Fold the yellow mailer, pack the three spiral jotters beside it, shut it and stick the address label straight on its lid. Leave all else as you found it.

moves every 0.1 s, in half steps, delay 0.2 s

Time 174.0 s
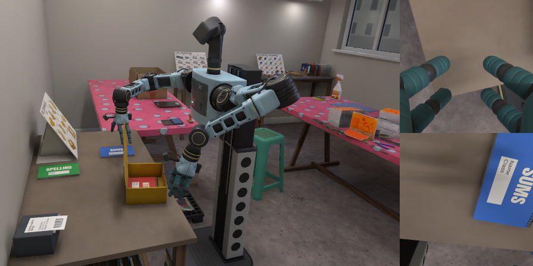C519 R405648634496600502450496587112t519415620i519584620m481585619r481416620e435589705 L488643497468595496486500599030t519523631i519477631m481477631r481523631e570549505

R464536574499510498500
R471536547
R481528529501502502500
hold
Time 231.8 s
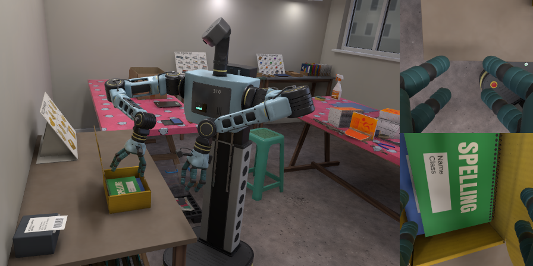C519 R435650549471595488412468465105t518439631i519560632m481560632r481440632e407584616 L500640506476597490462500593030t519523631i519477631m481476631r481523631e583557504

R561508520511500472500t500504500m500496500r500504500
R554528518511500472500t500504500i500496500m500496500r500504500
R546542514511500472500t500504500i500495500m500490500r500509500
R530556512510500477500t500504500i500495500m500496500r500504500
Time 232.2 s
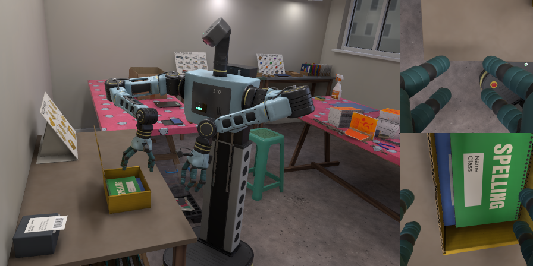C519 R445648552485599494408484463097t518444631i519557631m481557631r481443631e407583615 L500640506476597490462500593030t519523631i519477631m481476631r481523631e583557504

R518562508508500482500t500510500i500490500m500491500r500509500
R508560505504500488500t500503500i500496500m500497500r500503500
R506552504t500508501i500487501m500487501r500513501
R503540503t500504500i500496500m500496500r500504500
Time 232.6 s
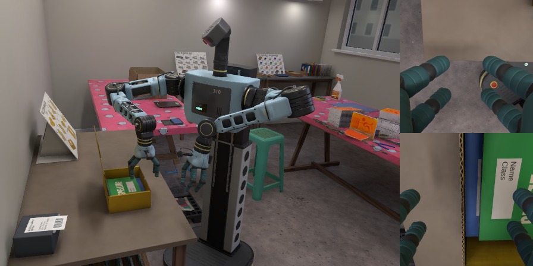C519 R450658554498600500407498462082t518451631i519550631m481550631r481450631e408588615 L500640506476597490462500593030t519523631i519477631m481476631r481523631e583557504

R501528502i500496500m500497500r500503500
R501516502t500503499i500497499m500497499r500503499
Rt500504499i500496499
Rt500504500
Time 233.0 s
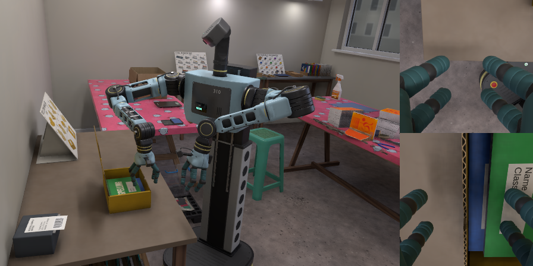C519 R450665554500600500407500462071t518456631i519544632m481544632r481456632e408591615 L500640506476597490462500593030t519523631i519477631m481476631r481523631e583557504

Rt500505500i500493500m500494500r500506500
Rt500512499i500483498m500483498r500517498
Rt500505500i500495500m500495500r500505500
Rt500505500i500495500m500495500r500505500
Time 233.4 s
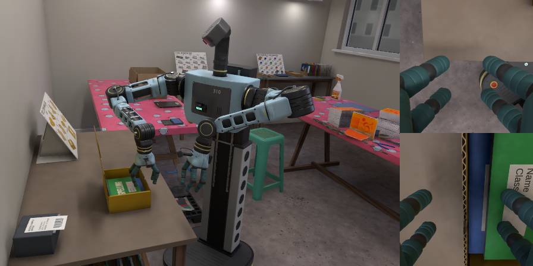C519 R450665554500600500407500462061t519461631i519538631m481539631r481461631e408592615 L500640506476597490462500593030t519523631i519477631m481476631r481523631e583557504

Rt500505501i500496501m500496501r500504501
Rt500505500
Rt500505500m500495500r500505500
Rt500505500i500495500m500495500r500505500
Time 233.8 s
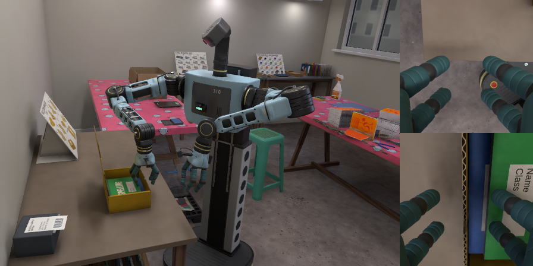C519 R450665554500600500407500462044t519469631i519530631m481530631r481470631e408592615 L500640506476597490462500593030t519523631i519477631m481476631r481523631e583557504

Rt500505500i500495500m500494500r500506500
Rt500505500i500495500
Rt500505500i500495500m500495500r500505500
Rt500505500i500495500m500495500r500506500
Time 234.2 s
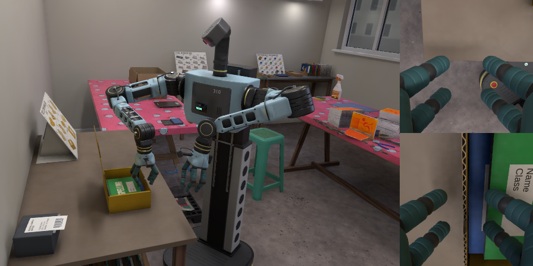C519 R450665554500600500407500462033t519475631i519524631m481524631r481476631e408592615 L500640506476597490462500593030t519523631i519477631m481476631r481523631e583557504

Rt500505500i500495500m500495500r500506500
Rt500505500i500495500m500495500r500505500
Rt500505500i500495500m500495500r500506500
Rt500505500i500495500m500495500r500506500
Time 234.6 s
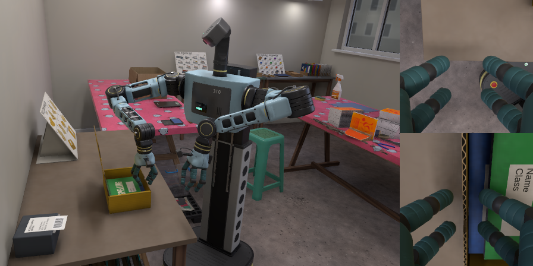C519 R450665554500600500407500462021t519481631i519519631m481519631r481482631e408592615 L500640506476597490462500593030t519523631i519477631m481476631r481523631e583557504

Rt500505500i500495500m500495500r500506500
Rt500505500i500495500m500495500r500506500
Rt500505500i500495500m500495500r500506500
Rt500505500i500495500m500495500r500506500
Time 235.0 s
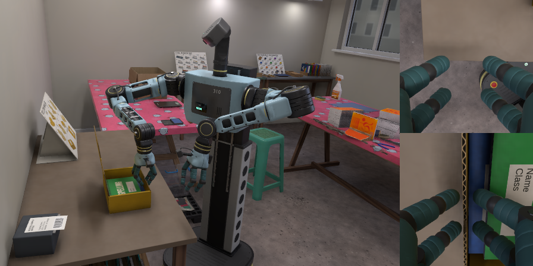C519 R450665554500600500407500462010t519487631i519513631m481513631r481488631e408592615 L500640506476597490462500593030t519523631i519477631m481476631r481523631e583557504

Rt500505500i500495500m500495500r500501500
Rt500505500i500495500m500495500
R501500502t500503498i500495498m500495498r500507497
Rt500510495i500485492m500485492r500518491
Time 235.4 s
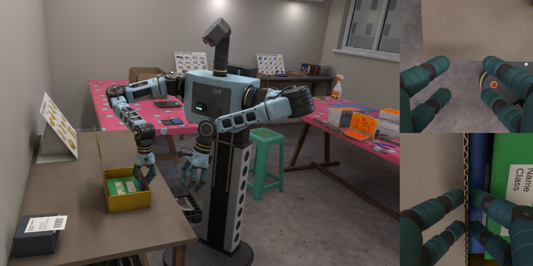C519 R450665554500600500407500462000t518492632i519509632m481508632r481491632e408592615 L500640506476597490462500593030t519523631i519477631m481476631r481523631e583557504

Rt500516490i500476485m500476485r500527484
Rt500518490i500474483m500474483r500529482
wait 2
R501488502502500495500
R501478502505500490500
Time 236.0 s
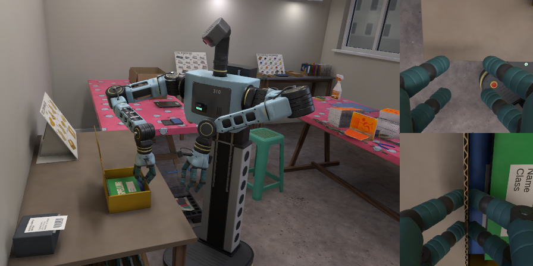C519 R450665554500600500407500462000t519494630i519507630m481506631r481494631e409592615 L500640506476597490462500593030t519523631i519477631m481476631r481523631e583557504

R500464500506500483500
R498456501507500478500e495480508
R496452500510500475500
R493448498510500475500
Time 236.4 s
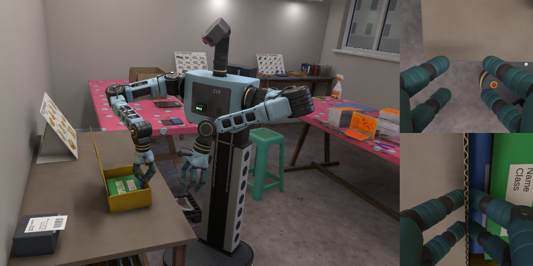C519 R450662554507600503408507463000t518494630i519507630m481507631r481494631e408591616 L500640506476597490462500593030t519523631i519477631m481476631r481523631e583557504

R490448495512500474500
R488450496512500474500
R487456494511500472500
R485458495509500473500t500516491m500473483r500526484
